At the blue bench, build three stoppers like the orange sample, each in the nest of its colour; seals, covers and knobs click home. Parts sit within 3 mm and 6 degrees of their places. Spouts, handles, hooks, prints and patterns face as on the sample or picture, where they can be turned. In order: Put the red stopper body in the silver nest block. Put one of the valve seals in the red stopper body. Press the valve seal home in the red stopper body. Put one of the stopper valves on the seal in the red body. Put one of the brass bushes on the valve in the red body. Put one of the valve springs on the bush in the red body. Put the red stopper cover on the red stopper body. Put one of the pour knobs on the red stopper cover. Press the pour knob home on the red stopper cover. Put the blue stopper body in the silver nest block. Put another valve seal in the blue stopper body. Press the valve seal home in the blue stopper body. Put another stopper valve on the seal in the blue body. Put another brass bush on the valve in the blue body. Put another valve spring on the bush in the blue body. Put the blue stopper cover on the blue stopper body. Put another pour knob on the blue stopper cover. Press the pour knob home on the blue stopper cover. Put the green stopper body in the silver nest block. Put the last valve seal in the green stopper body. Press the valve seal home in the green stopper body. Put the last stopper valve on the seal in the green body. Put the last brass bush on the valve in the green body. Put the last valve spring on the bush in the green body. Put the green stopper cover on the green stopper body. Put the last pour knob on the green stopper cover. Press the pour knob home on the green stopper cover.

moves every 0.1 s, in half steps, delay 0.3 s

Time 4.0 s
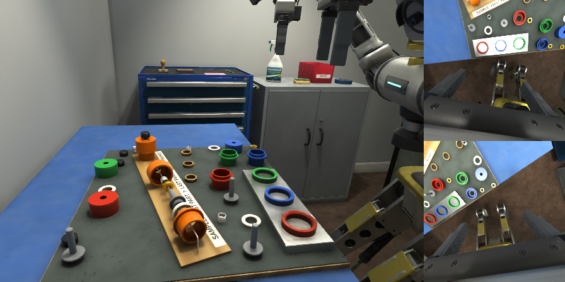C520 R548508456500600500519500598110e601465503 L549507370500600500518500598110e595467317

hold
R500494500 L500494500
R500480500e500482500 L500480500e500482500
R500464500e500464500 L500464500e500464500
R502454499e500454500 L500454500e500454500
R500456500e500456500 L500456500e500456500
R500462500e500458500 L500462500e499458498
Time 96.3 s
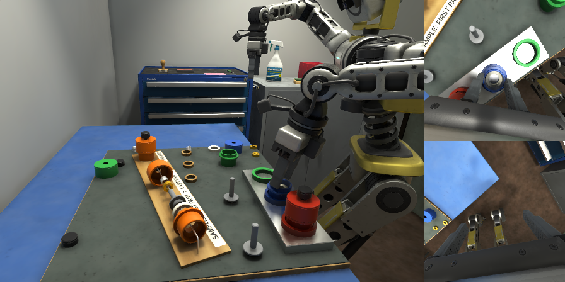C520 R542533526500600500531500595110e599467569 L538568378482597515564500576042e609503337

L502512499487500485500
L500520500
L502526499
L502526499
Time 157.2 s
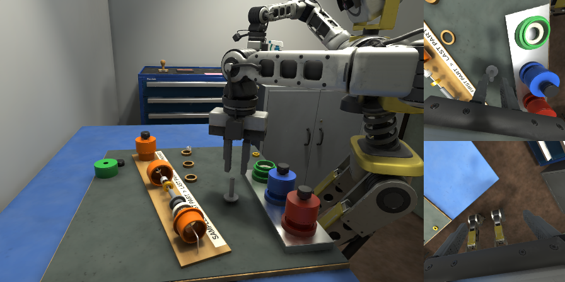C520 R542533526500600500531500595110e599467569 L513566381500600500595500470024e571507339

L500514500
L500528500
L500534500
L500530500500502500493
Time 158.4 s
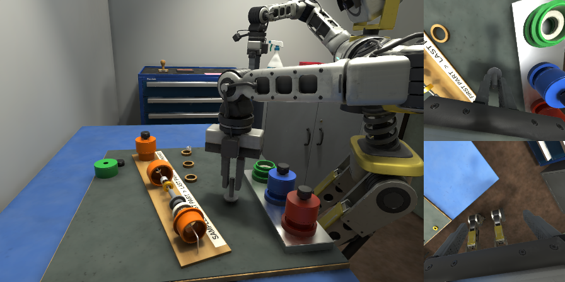C520 R542533526500600500531500595110e599467569 L513574380500600500595500470009e571508339

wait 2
L505474507
L511446512
L521430519
L532430529
L544440542e505500497
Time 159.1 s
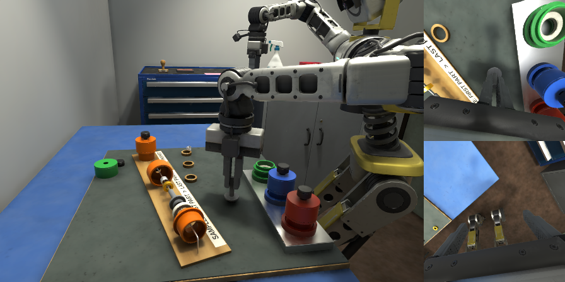C520 R542533526500600500531500595110e599467569 L513570381500600500595500470009e571507339

L553458551e500504497
L560484558502502499500e497506500
L564506560
L555520550
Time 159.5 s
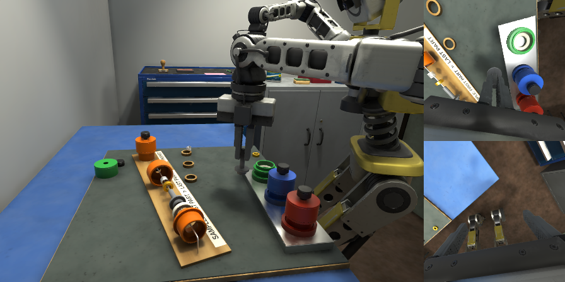C520 R542533526500600500531500595110e599467569 L521556389499600499595500470009e573506338

L538522537
L519516521
hold
hold
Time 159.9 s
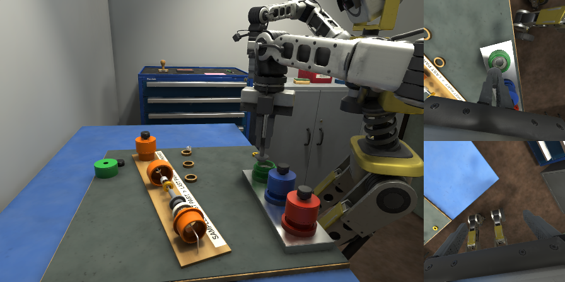C520 R542533526500600500531500595110e599467569 L532557399500600500595500469009e572507339

hold
L499510498
L499520498
L500524500
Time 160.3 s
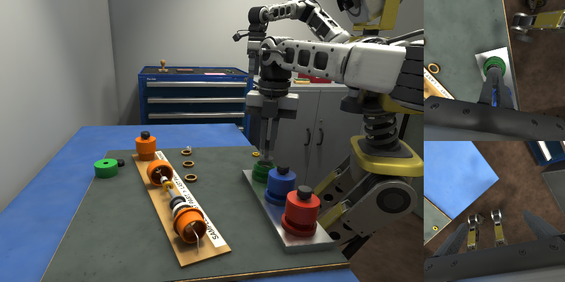C520 R542533526500600500531500595110e599467569 L534559401500600500595500469009e571508339

L500522500
L500520500
L500518500
L500518500
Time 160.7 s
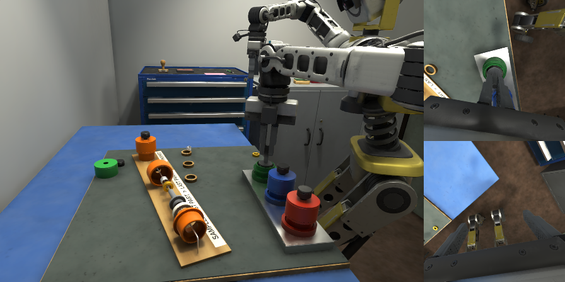C520 R542533526500600500531500595110e599467569 L534564401500600500595500469009e571508339

L500520500
hold
L500522500
hold
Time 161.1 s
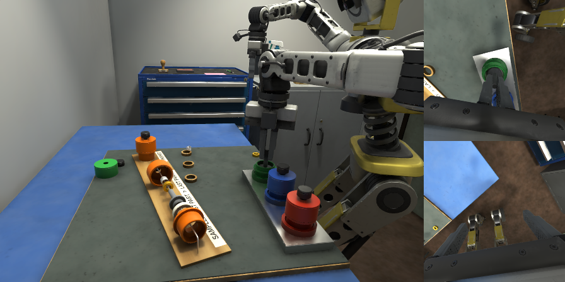C520 R542533526500600500531500595110e599467569 L534565401500600500595500469009e571508339

hold
L500512500
L500504500502500499514
L500502500
L500502500500500500500
hold
L498494501
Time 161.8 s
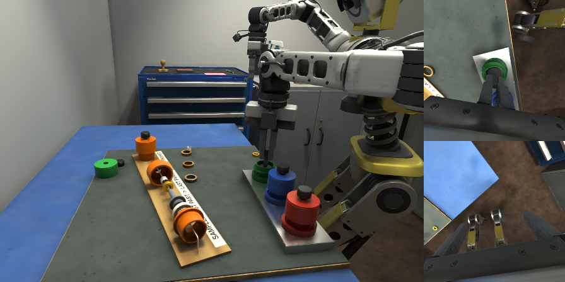C520 R542533526500600500531500595110e599467569 L534566401500600500595500469023e571508339

L498474501
L501454504
L502460520
L502480540
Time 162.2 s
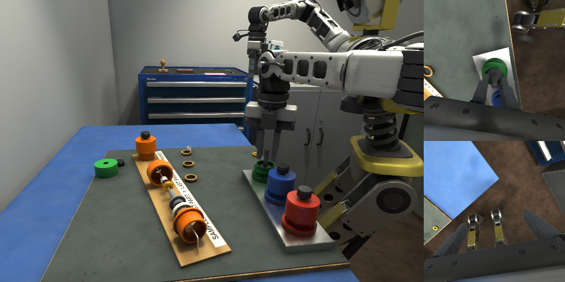C520 R542533526500600500531500595110e599467569 L534565401500600500595500469023e571508339

L503506567
L503526588500500500512
L504540600e397554575
L505546604
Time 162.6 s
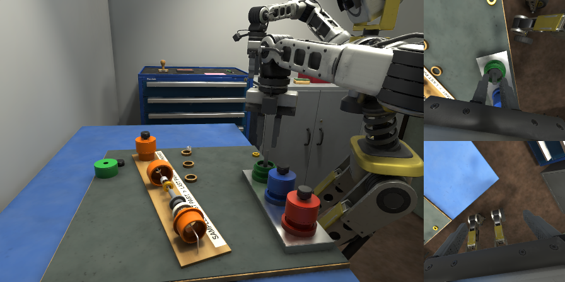C520 R542533526500600500531500595110e599467569 L534558407500600500595500469023e561513343

L504552603
L506558596
L505558577
L502550555
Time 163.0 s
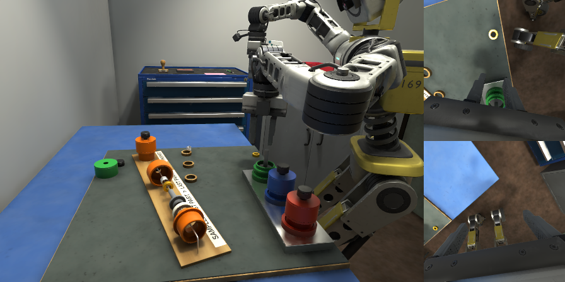C520 R542533526500600500531500595110e599467569 L535567429500600500595500469035e540525360

L501530529
hold
hold
hold
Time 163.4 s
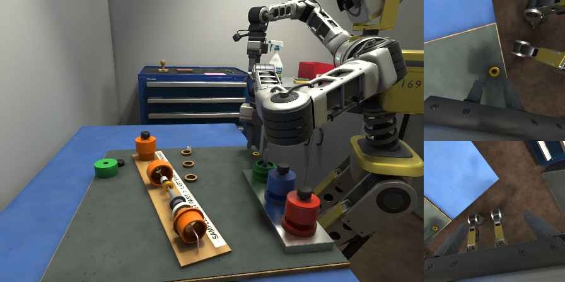C520 R542533526500600500531500595110e599467569 L536578443500600499595500469035e534533372

hold
L500508500
L501518502500500500494
L501518502
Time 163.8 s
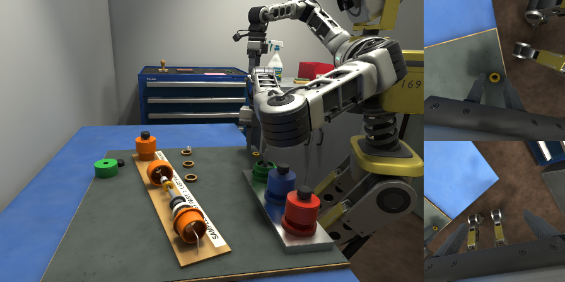C520 R542533526500600500531500595110e599467569 L536578444500600500595500469035e534533372

L500512500
hold
hold
L500502500500500500494
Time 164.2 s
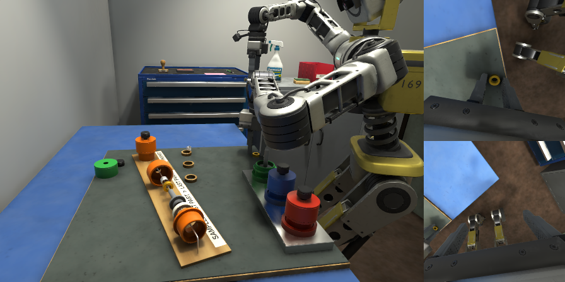C520 R542533526500600500531500595110e599467569 L536581444500600500595500469029e535535372

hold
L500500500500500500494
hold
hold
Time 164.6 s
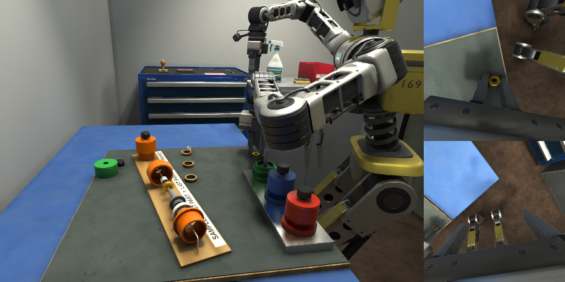C520 R542533526500600500531500595110e599467569 L536582444500600500595500469023e535535372

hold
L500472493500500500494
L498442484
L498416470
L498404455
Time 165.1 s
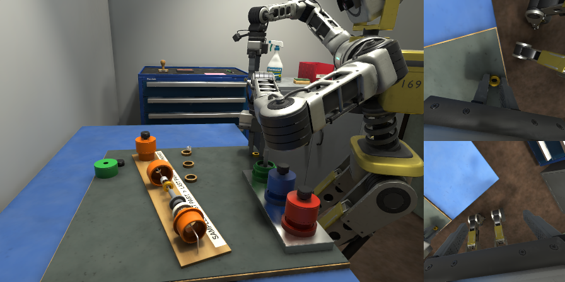C520 R542533526500600500531500595110e599467569 L536581444500600500595500469021e535534372

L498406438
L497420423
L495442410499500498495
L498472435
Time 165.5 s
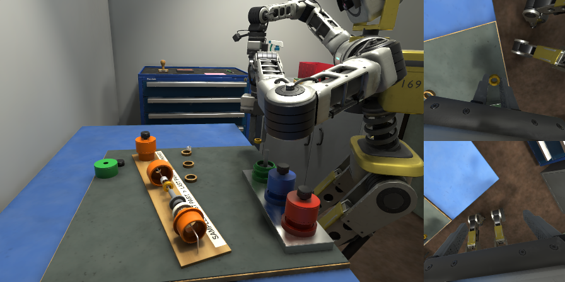C520 R542533526500600500531500595110e599467569 L536563436500600500595501469015e537524364

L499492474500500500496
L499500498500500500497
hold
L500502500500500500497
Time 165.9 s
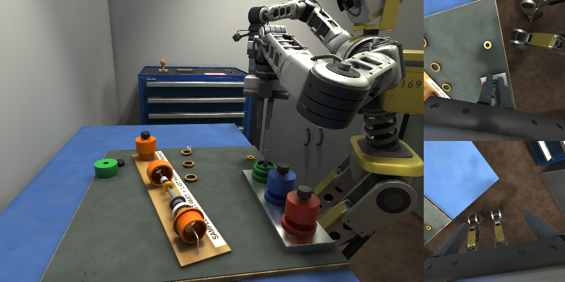C520 R542533526500600500531500595110e599467569 L535553421500600500595500469008e547517353

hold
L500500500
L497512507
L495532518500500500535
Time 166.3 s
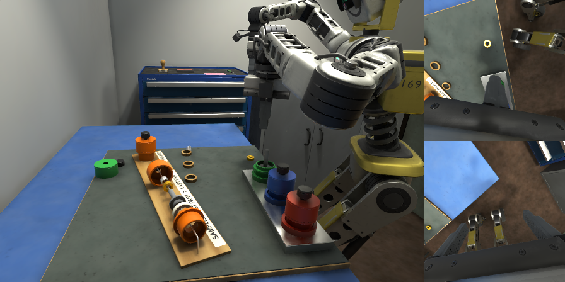C520 R542533526500600500531500595110e599467569 L535553421500600500595500469000e547517353

L492552530
L489562540
L489568547
L489570550
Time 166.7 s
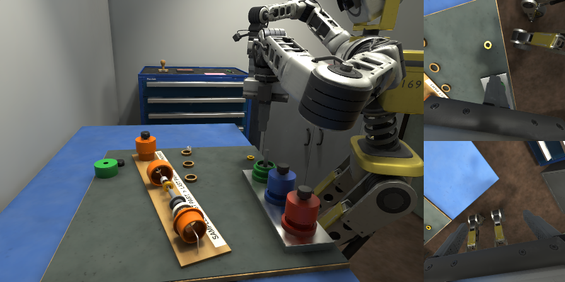C520 R542533526500600500531500595110e599467569 L534557424500600500595500469019e544520355

L490566544
L491556533
L494536519
L497514507
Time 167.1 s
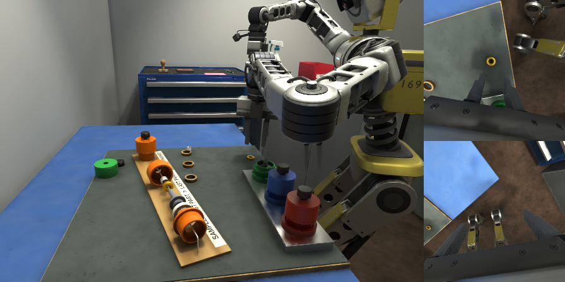C520 R542533526500600500531500595110e599467569 L532572434500600500595500469035e539529364

hold
hold
L500500500
hold
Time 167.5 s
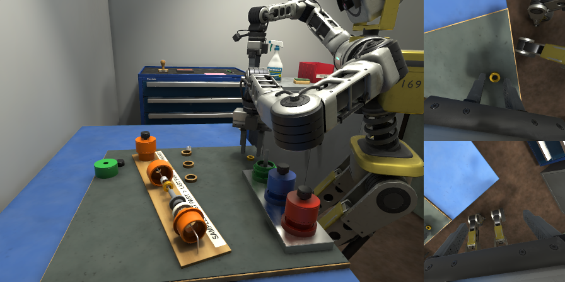C520 R542533526500600500531500595110e599467569 L531578437500600500595500469035e538532366

L500506500
L501514502500498500494
L503516500
L503514500500500500495
L500510500
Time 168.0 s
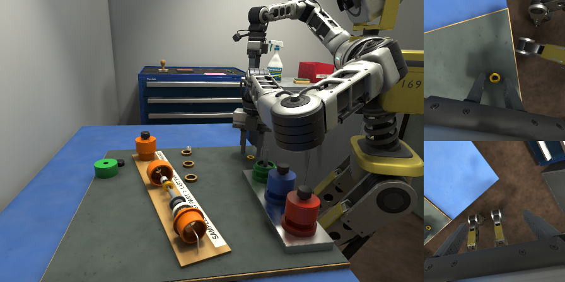C520 R542533526500600500531500595110e599467569 L531580437500600500595500470033e538532366

hold
hold
L500500500500500500494
hold
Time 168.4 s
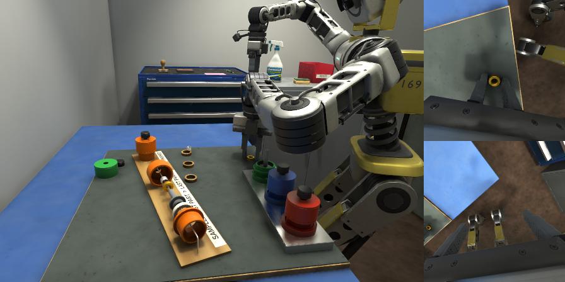C520 R542533526500600500531500595110e599467569 L531582438500600500595500470028e539533366

L500500500500500500494
hold
hold
hold
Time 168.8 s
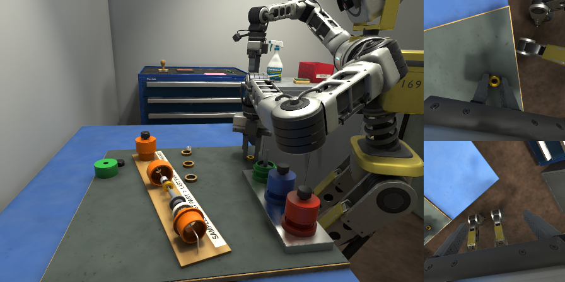C520 R542533526500600500531500595110e599467569 L531582438500600500595500470021e539533366

L501470494500500500494
L502440486
L502418474
L502408462497500500500
L505406448
L505416435
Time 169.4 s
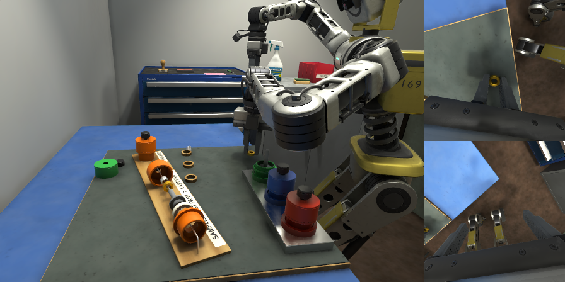C520 R542533526500600500531500595110e599467569 L531574436500600500595500470021e539529364

L506440422
L509466415
L509494415
L505512421
